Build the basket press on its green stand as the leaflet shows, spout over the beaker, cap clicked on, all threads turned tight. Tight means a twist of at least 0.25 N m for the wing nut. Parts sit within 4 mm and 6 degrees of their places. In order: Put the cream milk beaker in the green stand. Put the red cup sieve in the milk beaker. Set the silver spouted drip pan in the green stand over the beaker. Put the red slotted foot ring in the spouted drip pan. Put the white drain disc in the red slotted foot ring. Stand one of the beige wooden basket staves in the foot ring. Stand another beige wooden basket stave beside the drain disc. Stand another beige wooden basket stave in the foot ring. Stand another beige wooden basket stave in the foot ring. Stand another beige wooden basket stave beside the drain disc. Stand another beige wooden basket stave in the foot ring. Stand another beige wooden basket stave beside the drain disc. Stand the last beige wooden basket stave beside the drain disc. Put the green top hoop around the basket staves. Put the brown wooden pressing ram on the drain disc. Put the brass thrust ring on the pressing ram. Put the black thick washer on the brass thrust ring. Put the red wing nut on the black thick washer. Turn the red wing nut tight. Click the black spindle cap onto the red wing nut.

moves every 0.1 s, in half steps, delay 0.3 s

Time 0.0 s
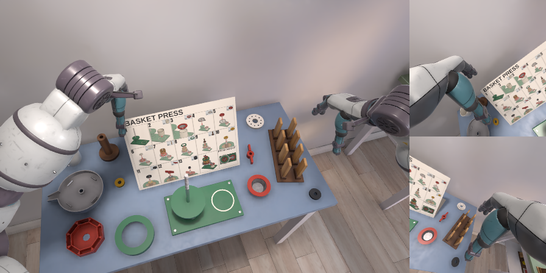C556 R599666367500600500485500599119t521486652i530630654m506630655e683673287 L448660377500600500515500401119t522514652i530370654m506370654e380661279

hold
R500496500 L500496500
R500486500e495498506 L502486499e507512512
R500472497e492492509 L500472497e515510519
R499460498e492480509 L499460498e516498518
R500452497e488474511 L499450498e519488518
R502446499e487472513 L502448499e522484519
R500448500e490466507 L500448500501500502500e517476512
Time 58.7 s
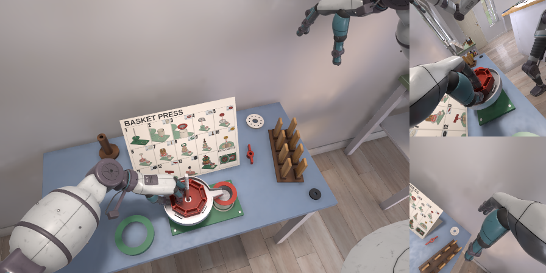C556 R587623410500600500452500588119t521486652i530630654m506630655e687639364 L483720331525597499406524476012t522458652i529426655m506425654e411639229

hold
hold
Lt504479493i500520492
hold
R500500497
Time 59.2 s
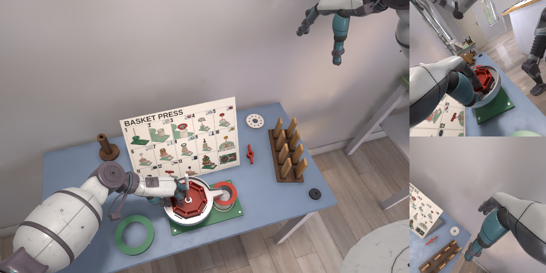C556 R587623410500600500452500588119t521486652i530630654m506630655e687639364 L483724331525597499406524476012t522458652i529426655m506425654e411639230

R506496478
R512492456
R519484433
R522480417
R524480419e538470471
R519482433e537468472
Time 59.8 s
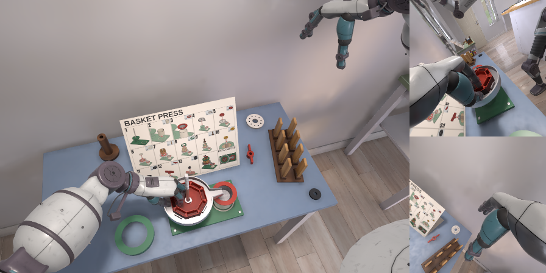C556 R589622402500600500452500588119t521486652i530630654m506630655e691638362 L483724331525597499406524476012t522458652i530426655m506425654e411639230

R511488462e521482484
R502498486e506494495
Re498498501
hold
hold
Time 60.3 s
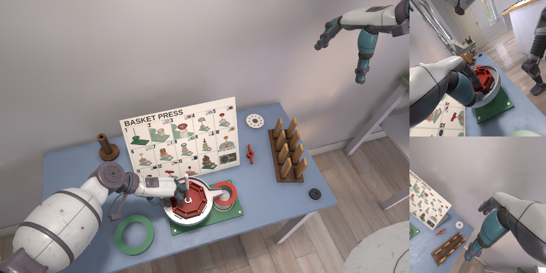C556 R594618388500600500452500588119t521486652i530630654m506630655e697633356 L483724331525597499406524476012t522458652i530426655m506426654e411639230

R500498500
hold
L500502500t502490497i500510496m500504498
Lt501500500i500501500m500501500
Lt500501500i500499500m500499500
Lm500499500
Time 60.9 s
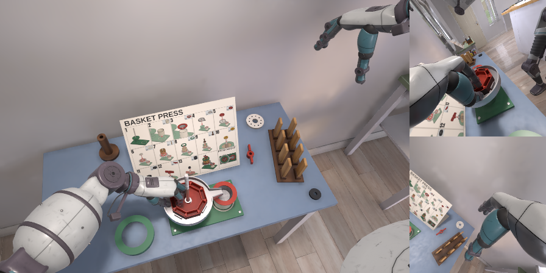C556 R594618388500600500452500588119t521486652i530630654m506630655e697633357 L483724331525597499406524476013t522459652i530425655m506425654e411639230

Lt500501500i500499500m500499500
Lt500502500m500499500
Lt500505500i500496500m500496500
Lt500506500i500496499m500495499
Lt500507501i500498500m500497500
L500504500500500500500t500508501m500498500
Lt500508501
Lt500509501
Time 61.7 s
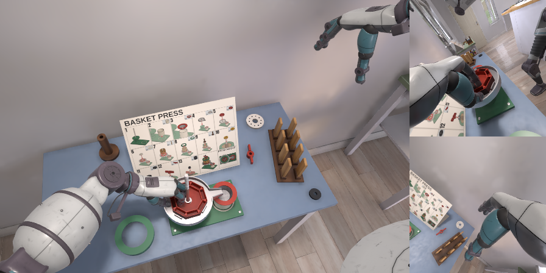C556 R594618388500600500452500588119t521486652i530630654m506630655e697633357 L484723331525597499406524476019t522460652i530420655m506420654e411639230

hold
L496506498t500509502
hold
Lt500509502
Lt500510502m500501500
hold
L496492498t500511502
L496470498
L496454501t500510502m501500500e498478491
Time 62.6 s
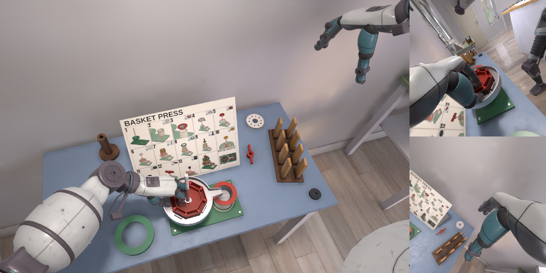C556 R594618388500600500452500588119t521486652i530630654m506630655e697633357 L484723331525597499406524475021t523461652i530421655m506420654e411639230

L496454505t500505501
L493454513t499495500i500498500m500500501
L485448524t499493499i500499499m499500500
L478432537499498498500t499494499e503474518
L471418547497496500500m499500500e504468522
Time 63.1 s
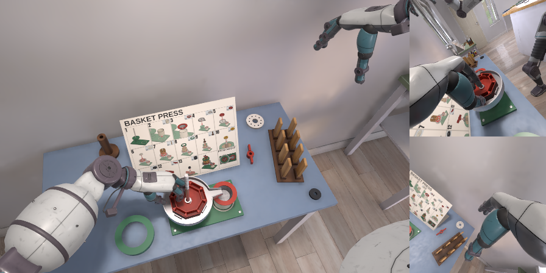C556 R593618388500600500452500588119t521486652i530630654m506630655e697633357 L482713332525597499406524475030t522471654i530420655m507420654e410635228

L470408553498494501500m500499500e506464528
L473408553498492501500e507462530
L475406557498492501500e510456533
L478406560496492501500e512462539
L479406561497492500500e514464545
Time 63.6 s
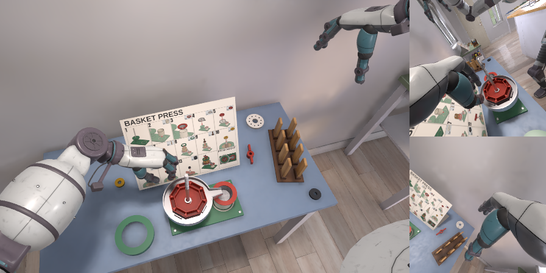C556 R593618388500600500452500588119t521486652i530630654m506630655e697633357 L475692344525597499407524471025t521465653i530420654m506420654e412627234

L478412560e514480545
L478408560500496500500e515486549
L478410560
Re497504502 L477410558498498501500e521490557
L475406559
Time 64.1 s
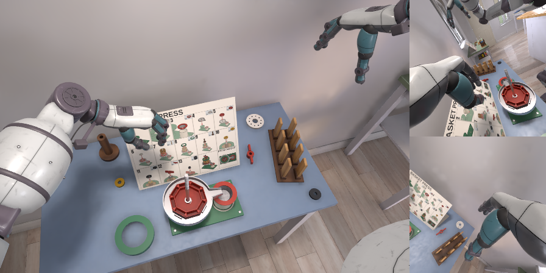C556 R593618389500600500452500588119t521486652i530630654m506630655e697633357 L469667360525597498409523466025t521465653i530420654m506420654e415620246

L477420553
L481434545e525486549
Re503496498 L487454530e518500537
Le507504520
L497496502
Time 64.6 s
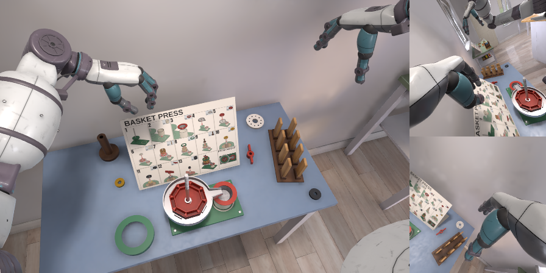C556 R594618389500600500452500588119t521486652i530630654m506630655e697634357 L463645375525597498409523465025t521465653i530420654m506420654e421616260

hold
hold
hold
R499502498498500501500
R495504496497500502500
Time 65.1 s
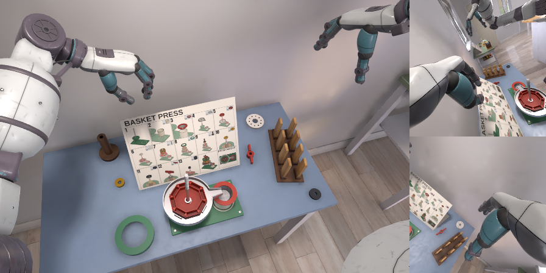C556 R593618388500600500452500588119t521486652i530630654m506630655e697633357 L462643376525597498409523465025t521465653i530420654m506420654e422616263

R491508492494498505500
R486510488490498507500
R483512485489498508500
R481514482486498511500e510502493
R479516479481498512500e511500492
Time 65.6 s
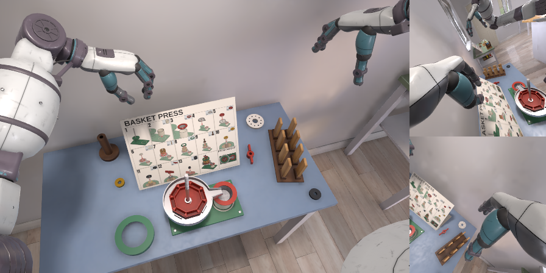C556 R591620387497600495451502587119t521486652i530630654m506630655e698634356 L462643376525597498409523465025t521465653i530420654m506420654e422616263

R475516474478498514500e511502492
R473516468473498518500e510502490
R470514465470500520500e512504489
R468512461467500520500e514506489
R467510457463502521500e514508489
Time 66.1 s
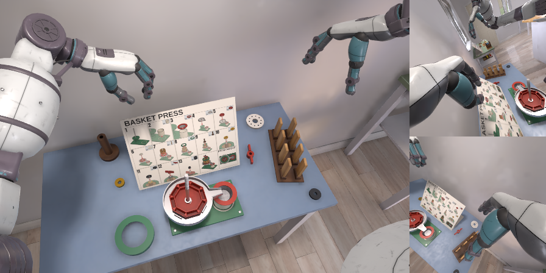C556 R585623379486596478449512585119t521486652i530630654m506630655e700634355 L462643376525597498409523465025t521465653i530420654m506420654e422616263

R468506454458504524500e516508485
R466498453454504525500e516506485
R468492451450506523500e515504486
R469484453445508524500e516506485
R470478457441512525500e523508480
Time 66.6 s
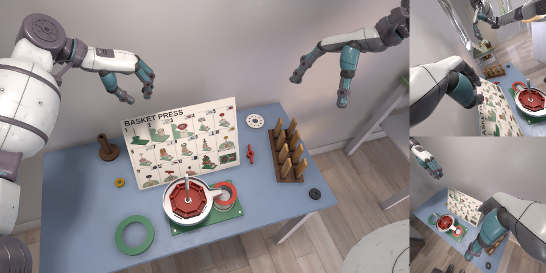C556 R575625366468579448447530579119t521486652i530630654m506630655e703636352 L462643376525597498409523465025t521465653i530420654m506420654e422616263

R472472463435514524500e518506481
R475460471431516525500
R478454481427518523500
R481452492423520521500
R484444505419520519500e521502479
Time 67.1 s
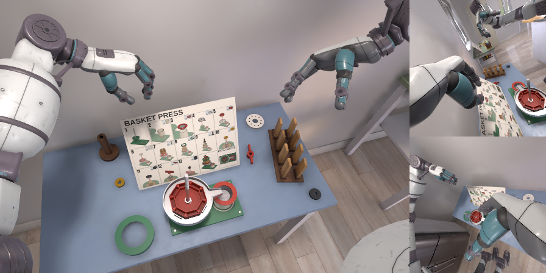C556 R567616354449534421445557560119t521486652i530630654m506630654e707637348 L462642376525597498409523465025t521465653i530420654m506420654e422615263

R487442520415520517500e523500477
R492442536414522516500e519498478
R495444549411522515500
R498448560408522515500
R498456567404522513500
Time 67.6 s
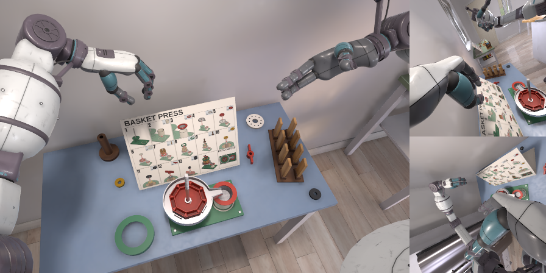C556 R562599357434468432442579519119t521486652i530630654m506630654e711638343 L462643376525597498409523465025t521465653i530420654m506420654e422616263

R499462571403520511500
R500472573403516511500
R502482572403514511500
R502494569402512510500
R500508566400510508500
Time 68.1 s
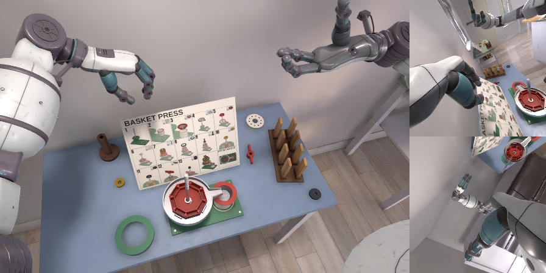C556 R561586377432427493433565465119t521486652i530630654m506630654e715639339 L462643376525597498409523465025t521465653i530420654m506420654e422616263

R499522561399508506500
R498538557399506506500
R498552554401508505500
R500566550401508502500
R503576543403508501500
